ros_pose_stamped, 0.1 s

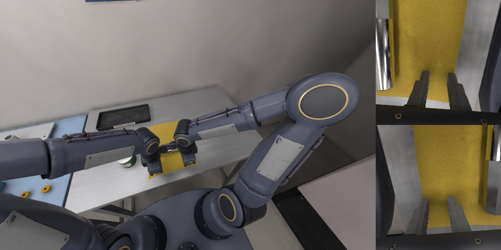R 286 -88 21, 0 0 -100, 100 0 0, 27. L 288 42 22, -1 0 -100, -100 -1 1, 25. Base. Camera 45 -23 579, 61 -19 -77, -29 -96 0
right_pose: {position: {x: 0.2857, y: -0.0884, z: 0.0213}, orientation: {x: 0.706, y: 0.709, z: 0.000, w: 0.002}}
right_gripper: {position: 0.0265}
left_pose: {position: {x: 0.2882, y: 0.0421, z: 0.0216}, orientation: {x: 0.710, y: -0.704, z: -0.002, w: 0.002}}
left_gripper: {position: 0.0254}
base: {forward: 0.0000, left: 0.0000, turn_left: 0.000}

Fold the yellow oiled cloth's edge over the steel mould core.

right_pose: {position: {x: 0.2857, y: -0.0883, z: 0.0198}, orientation: {x: 0.706, y: 0.709, z: 0.000, w: 0.002}}
left_pose: {position: {x: 0.2871, y: 0.0425, z: 0.0201}, orientation: {x: 0.710, y: -0.704, z: 0.001, w: 0.000}}
base: {forward: -0.0002, left: 0.0002, turn_left: 0.000}
